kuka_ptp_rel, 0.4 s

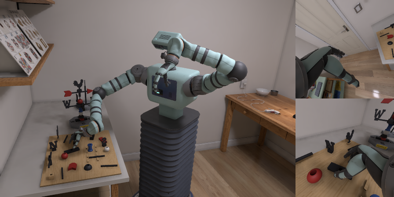R joints 57 44 -74 81 65 -119 -144, 560 -323 56, 59 -17 -79, -27 -96 0, 35, tips 13 7 105, 13 72 105, 5 36 63. L joints 117 81 -68 116 130 -109 98, 421 201 502, 0 0 -100, -100 0 0, 81, tips 13 10 103, 18 -89 104, 3 -90 105. Torso joints 298. Base. Camera 1245 753 807, -75 -57 -34, -61 79 4

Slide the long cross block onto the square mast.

R: PTP_REL {A1 -0.48, A2 -1.37, A3 -0.85, A4 -2.37, A5 -1.80, A6 2.31, A7 -0.69}
R: GRIP(19.1)
R: SET_thumb({thumb_x 1.4, thumb_y 10.9, thumb_z -1.0})
R: SET_index({index_x 1.5, index_y -10.5, index_z -1.3})
R: SET_middle({middle_x 0.0, middle_y 0.0, middle_z -1.2})
